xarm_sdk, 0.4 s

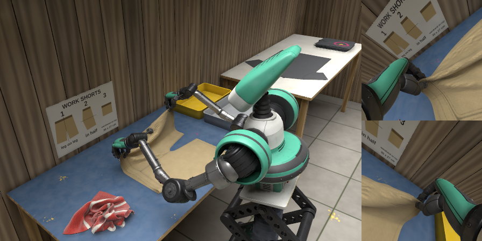R 686 -298 161, 29 -4 -96, 95 -14 29, 0, tips 17 33 124, 21 48 125, 8 47 125, -12 47 122, -28 49 109. L 703 116 86, 25 -3 -97, -96 13 -25, 0, tips 16 -33 124, 21 -49 125, 4 -48 126, -12 -47 122, -27 -49 109. Base. Camera -245 1096 1035, 45 -74 -50, -86 -51 -3
right.set_servo_cartesian([686.0, -298.0, 161.1, 163.2, -0.1, 81.6])
right.set_gripper_position(0)
right.move_thumb(17.4, 33.3, 124.1)
right.move_index(20.9, 47.9, 124.9)
right.move_middle(7.6, 47.0, 124.8)
right.move_ring(-12.4, 47.4, 122.0)
right.move_little(-27.6, 49.1, 109.3)
left.set_servo_cartesian([703.5, 115.6, 86.4, -165.7, 0.2, -97.9])
left.set_gripper_position(4)
left.move_thumb(16.0, -32.8, 124.3)
left.move_index(21.1, -48.7, 125.1)
left.move_middle(4.4, -47.8, 125.8)
left.move_ring(-12.4, -47.0, 122.0)
left.move_little(-27.2, -49.0, 108.7)
base.move(0.0, 0.0, 0.0)

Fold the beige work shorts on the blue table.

right.set_servo_cartesian([642.0, -287.3, 189.7, 151.6, -0.4, 81.9])
right.move_thumb(20.3, 73.0, 103.2)
right.move_index(18.4, 25.6, 113.2)
right.move_middle(4.6, 37.1, 119.3)
right.move_ring(-12.4, 48.2, 122.0)
right.move_little(-27.5, 49.3, 109.3)
left.set_servo_cartesian([676.4, 119.4, 105.3, -154.8, 0.3, -98.0])
left.set_gripper_position(0)
left.move_thumb(20.9, -73.1, 104.0)
left.move_index(18.2, -26.0, 112.6)
left.move_middle(4.8, -36.5, 118.5)
left.move_ring(-12.4, -46.9, 122.0)
left.move_little(-27.1, -49.5, 109.2)
base.move(0.1, 0.0, 0.0)
